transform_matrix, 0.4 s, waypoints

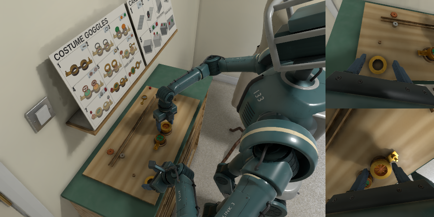R 465 -49 53, 0 -1 -100, -51 -86 1, 67. L 410 243 62, 64 -9 -76, -14 -99 0, 75. Base. Camera 196 625 911, 27 -65 -71, -92 -39 0
right matrix: 0.861 -0.509 -0.004 0.465 -0.509 -0.861 -0.007 -0.049 0.000 0.008 -1.000 0.053; gripper: 0.067
left matrix: 0.752 -0.137 0.644 0.410 -0.105 -0.991 -0.088 0.243 0.650 -0.002 -0.760 0.062; gripper: 0.075
base: 0.000 0.000 0.000

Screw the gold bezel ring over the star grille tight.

right matrix: 0.859 -0.512 -0.003 0.465 -0.512 -0.859 -0.007 -0.049 0.001 0.007 -1.000 0.052; gripper: 0.056
left matrix: 0.752 -0.138 0.644 0.410 -0.108 -0.990 -0.086 0.243 0.650 -0.004 -0.760 0.062
